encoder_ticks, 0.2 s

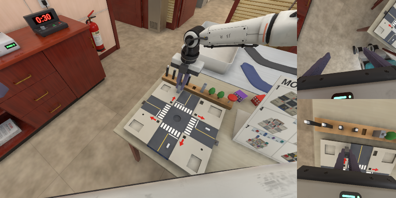R joints 100 29 -125 73 -71 65 -102, 560 -230 871, 0 0 -100, -66 -75 0, 15. L joints -8 123 32 113 129 -95 36, 341 334 1163, 0 0 -100, 0 -100 0, 128. Torso joints 384. Base. Camera 144 -9 1345, 60 -8 -80, -13 -99 0
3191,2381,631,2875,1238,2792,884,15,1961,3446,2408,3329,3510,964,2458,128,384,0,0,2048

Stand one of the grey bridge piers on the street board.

3184,2379,630,2871,1235,2787,884,0,1961,3446,2408,3329,3510,964,2458,128,384,0,0,2048
